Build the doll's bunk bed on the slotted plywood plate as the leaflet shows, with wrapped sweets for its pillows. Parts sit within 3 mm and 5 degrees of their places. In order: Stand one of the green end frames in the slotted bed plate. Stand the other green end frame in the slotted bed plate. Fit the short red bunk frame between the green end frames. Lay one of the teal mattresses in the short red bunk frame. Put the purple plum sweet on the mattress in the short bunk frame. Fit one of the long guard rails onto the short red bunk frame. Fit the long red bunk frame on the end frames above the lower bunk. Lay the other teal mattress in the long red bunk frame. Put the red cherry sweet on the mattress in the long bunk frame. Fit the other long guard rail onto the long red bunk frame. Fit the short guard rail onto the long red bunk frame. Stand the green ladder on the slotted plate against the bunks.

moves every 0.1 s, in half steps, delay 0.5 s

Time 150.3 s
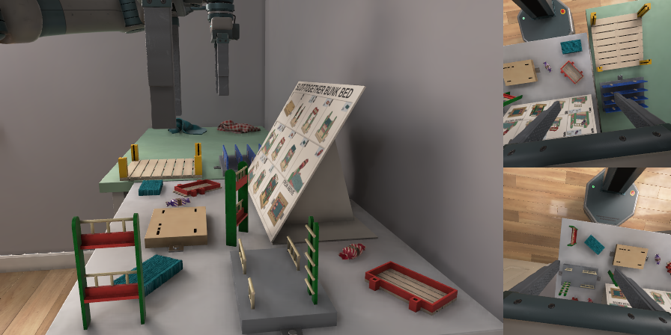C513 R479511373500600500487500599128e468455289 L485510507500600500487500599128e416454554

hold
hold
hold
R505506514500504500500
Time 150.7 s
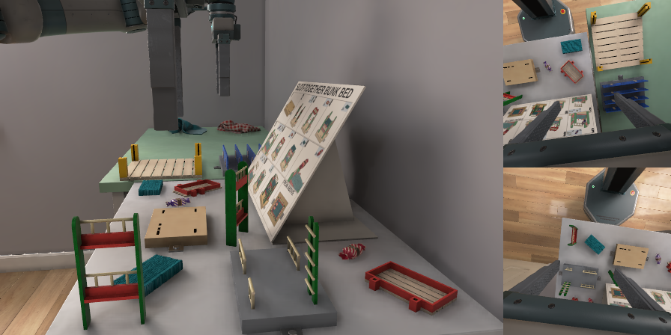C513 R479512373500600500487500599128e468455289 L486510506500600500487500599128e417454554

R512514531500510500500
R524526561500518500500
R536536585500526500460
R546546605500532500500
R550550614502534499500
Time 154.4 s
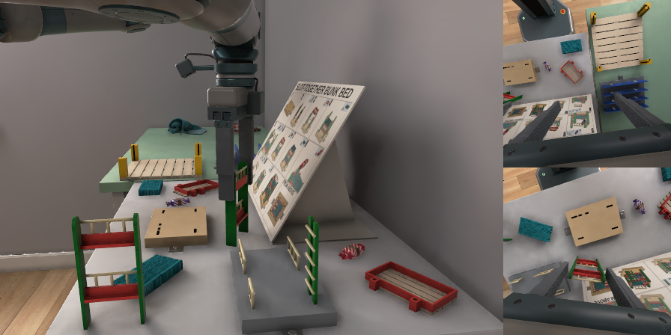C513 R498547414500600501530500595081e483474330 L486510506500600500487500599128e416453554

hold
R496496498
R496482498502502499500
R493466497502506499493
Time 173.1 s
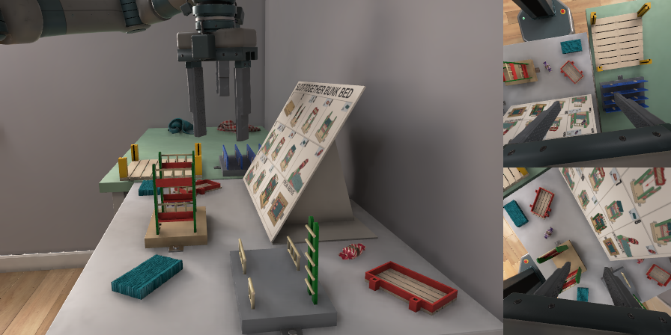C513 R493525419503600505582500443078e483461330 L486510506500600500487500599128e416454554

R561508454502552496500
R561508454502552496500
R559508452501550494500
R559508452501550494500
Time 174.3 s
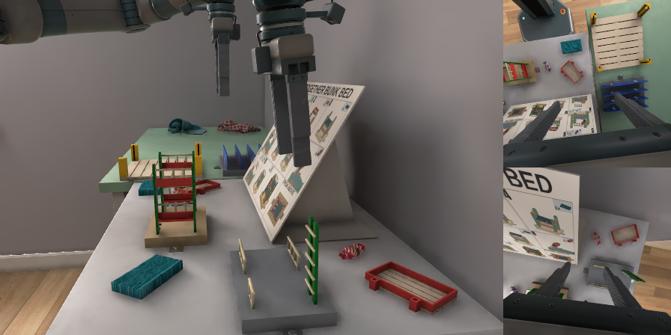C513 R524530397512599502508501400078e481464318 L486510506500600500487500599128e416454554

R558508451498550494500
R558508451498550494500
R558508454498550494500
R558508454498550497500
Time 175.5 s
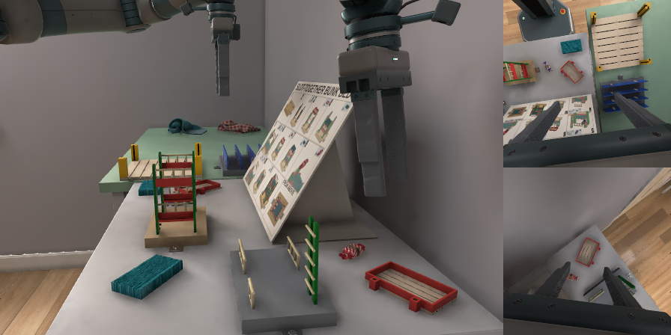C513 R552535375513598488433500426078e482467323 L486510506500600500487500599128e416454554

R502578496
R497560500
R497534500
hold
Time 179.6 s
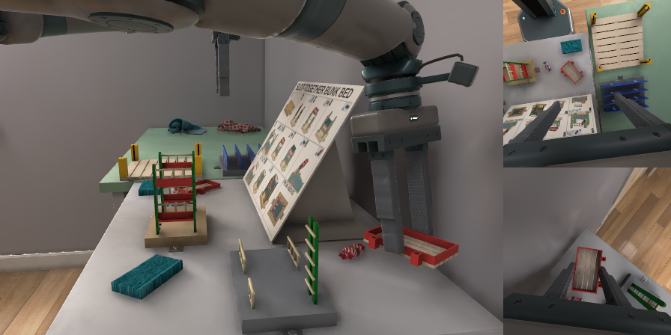C513 R554547373514598485425500434058e482472325 L486510506500600500487500599128e416454554

R443480534500450500500
R440482533500450500500
R440482533500450500500
R441482535500450503500
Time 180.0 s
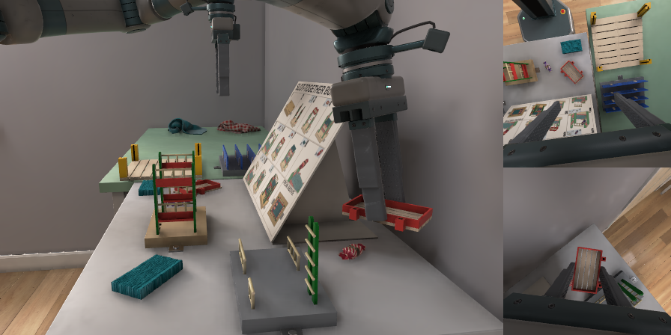C513 R546541378518598489445501417058e481469318 L486510506500600500487500599128e416454554

R441480535500452503500
R441480535501450502500
R441480535500450500500
R440482533500450500500
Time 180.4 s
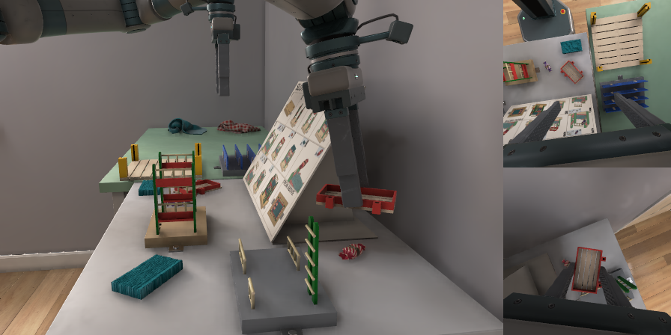C513 R537539384521598494470500405058e480467314 L486510506500600500487500599128e416454554

R440482533500450500500
R440482533501450502500
R440482533501450502500
R438482534501450502500e500490500
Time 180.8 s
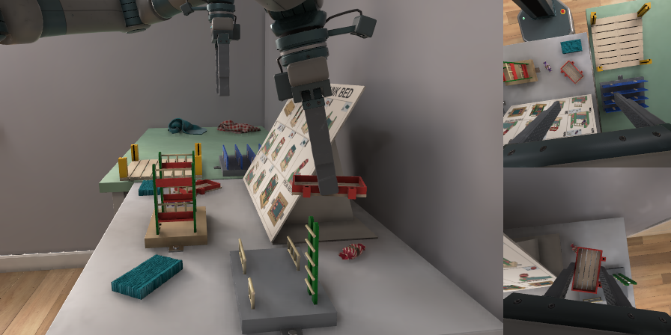C513 R529536389521598499494500400058e479466312 L486510506500600500487500599128e416454554

R438482534500450500500e500488500
R438480534500450500500
R438482534500450500500
R440480533501450502500
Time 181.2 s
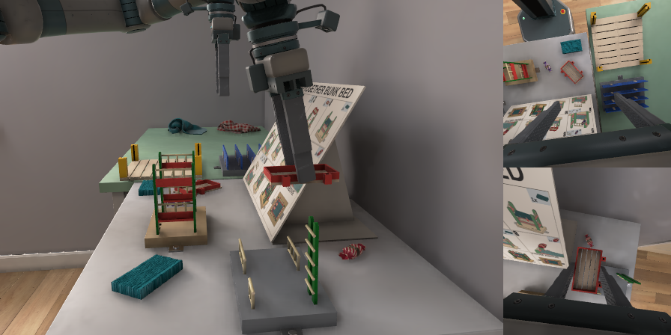C513 R520533395521598505522500402058e479465311 L486510506500600500487500599128e416454554

R440480533501450502500
R440480533501450502500
R438480534500450500500
R437482533500450500500
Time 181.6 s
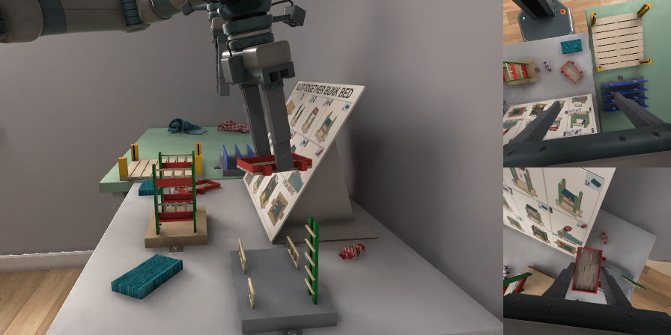C513 R509530401518598511551500414058e479463311 L486510506500600500487500599128e416453554

R436482534500450500500
R437482533500450500500
R437480533500450500500
R439480532500450500500
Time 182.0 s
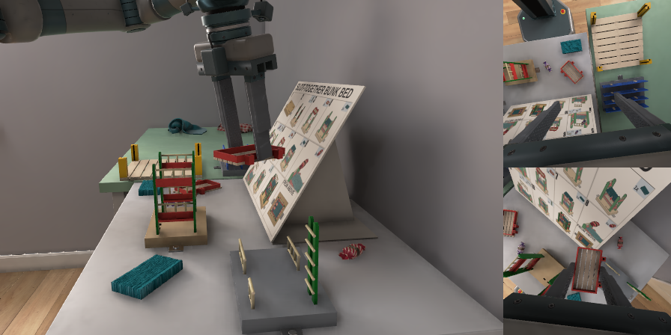C513 R501528406515598515570500429058e479462312 L486510506500600500487500599128e416453554

R439482532501450502500e505490528
R437482533501450502500
R439484532501450502500
R436486531500450500500
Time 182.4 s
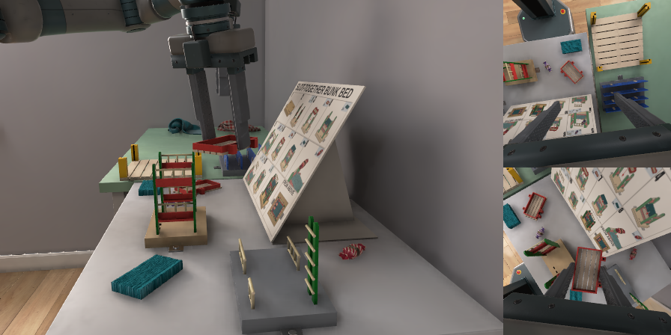C513 R491525413510598518589500454058e480461315 L486510506500600500487500599128e416453554

R438494530500452500500
R443506526500456500500
R454526521500464500500
R466542515500474500500
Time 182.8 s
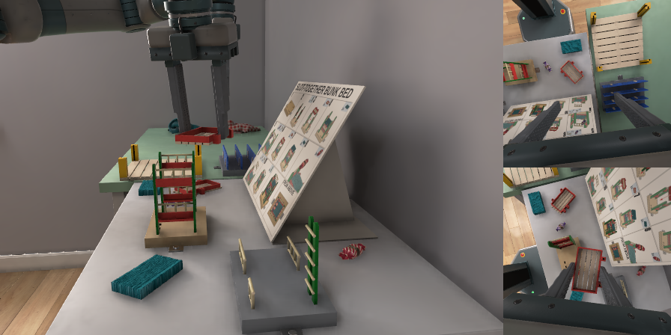C513 R481522418504598521598500481058e481459320 L486510506500600500487500599128e416454554

R479546508
R488540504
hold
R496512498
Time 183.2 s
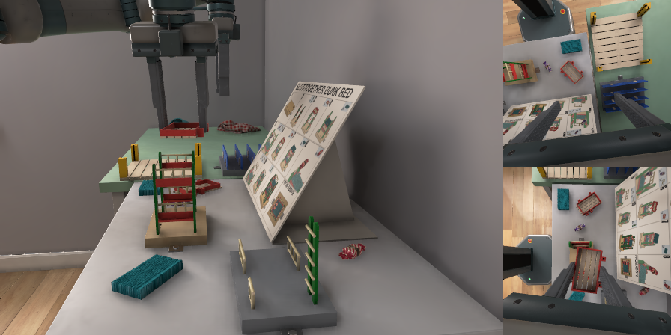C513 R472523423499598521600500506058e482460325 L486510506500600500487500599128e416454554

hold
hold
hold
R500510497501498502500
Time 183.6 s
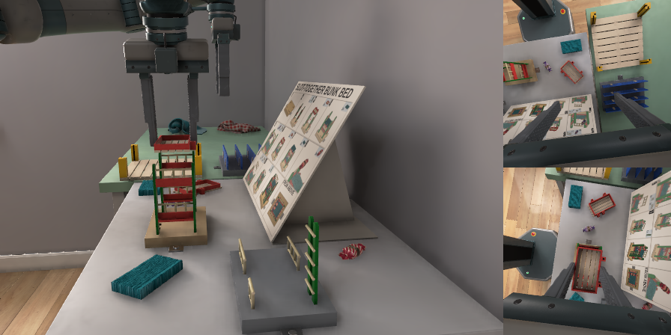C513 R470529425498598520599500512058e483465327 L486510506500600500487500599128e417454554

R502522499
R502540499
R499552498
R499562498
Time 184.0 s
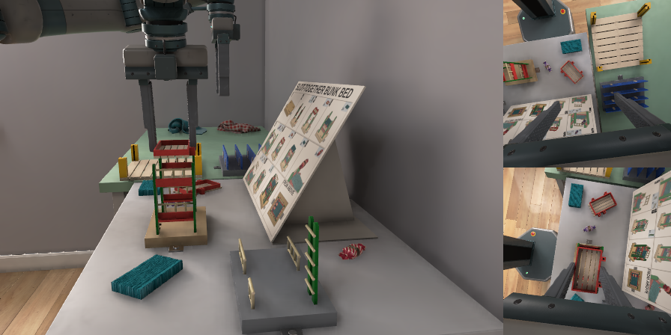C513 R469530425498598521599500512058e483465327 L486510506500600500487500599128e416454554

R499564498
R499568498
R498566497
R496566498e497538502
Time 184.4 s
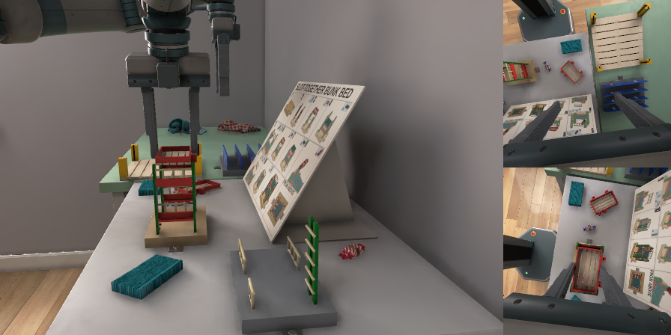C513 R470537425497598521599501513058e483469326 L486510506500600500487500599128e416454554

R499560498
R499548498
R499534498
hold
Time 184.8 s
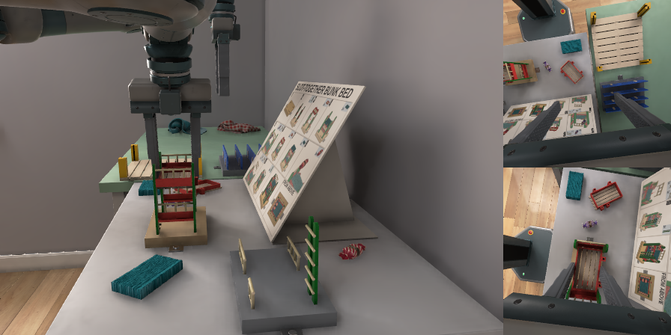C513 R470546425497598521599501513058e482477326 L486510506500600500487500599128e416454554

R498508497500500500510
hold
hold
hold
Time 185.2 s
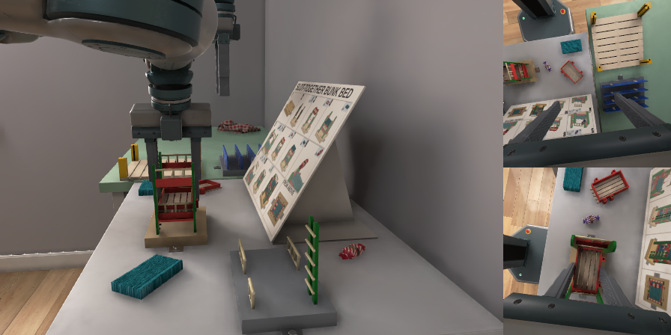C513 R470555425497598521599501513058e482481327 L486510506500600500487500599128e416454554

R499494498
R499482498
R499462498
R497432500
R499404498
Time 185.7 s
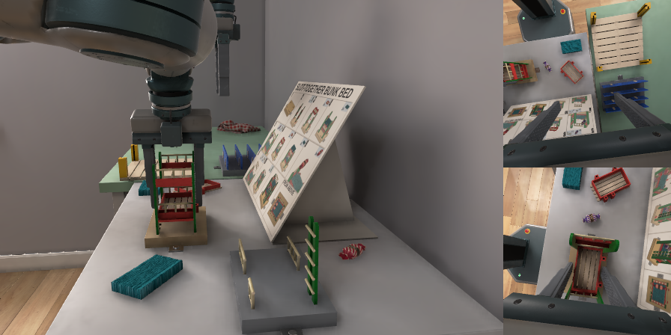C513 R470556425497598521599501513068e482482327 L486510506500600500487500599128e416454554

R498384497
R499380491499502498500
R496394478497506500500
R498418462494512499500
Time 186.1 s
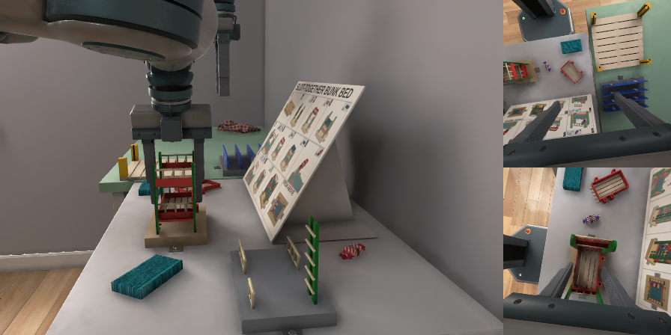C513 R470550425497598521599501513068e482479327 L486510506500600500487500599128e416454554

R498450442493520500500e492456464
R496476426490526500500e489472451
R496500405488532501500e484482433
R495516390486538501500
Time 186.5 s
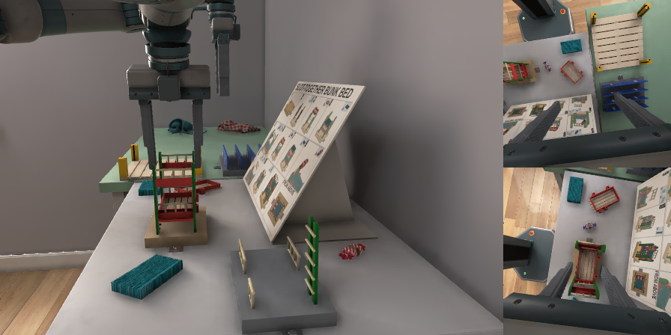C513 R470534424498598521599500512068e483468326 L486510506500600500487500599128e416454554

R494524379484542502500
R495528376484544502500
R495532376484542504500
R493538384486540505500
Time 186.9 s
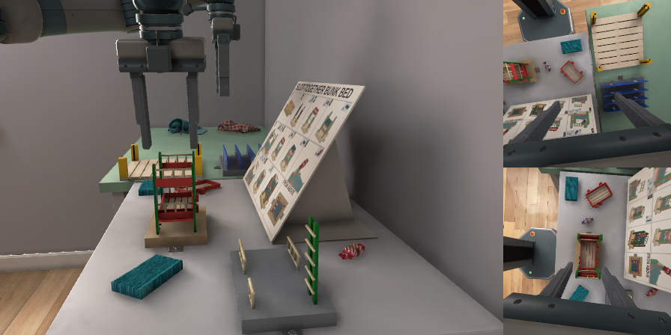C513 R470528411500599515600500496068e481462318 L486510506500600500487500599128e417454554

R492546400486536505500
R494558420488530504500e478528449
R495574445492520503500e485538469 Le505498496
R497588465494512502500
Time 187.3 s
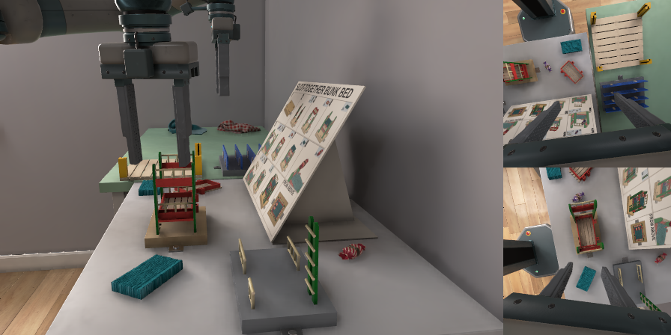C513 R469532394502600508597500476068e477462305 L486510506500600500487500599128e416454554

R497594482
R497590492
R498574497
R497554500
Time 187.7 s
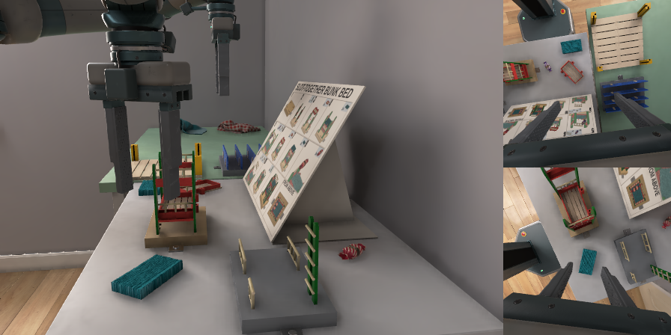C513 R468541380500600501591501459068e472467295 L486510506500600500487500599128e416454554

R497532500
hold
R499504498
hold
